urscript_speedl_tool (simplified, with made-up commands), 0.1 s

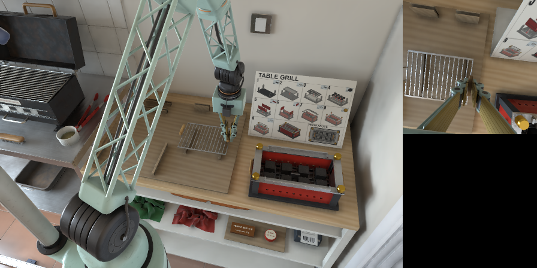R 72 966 904, 1 100 0, 96 -1 -26, 10. Base. Camera 1054, -4 72 69, 100 5 0

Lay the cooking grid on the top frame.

speedl(in_tool([0.000, 0.005, -0.035, 0.06, 0.01, 0.00]), a=5)
rq_move(255)
set_base([0.000, 0.000, 0.00])
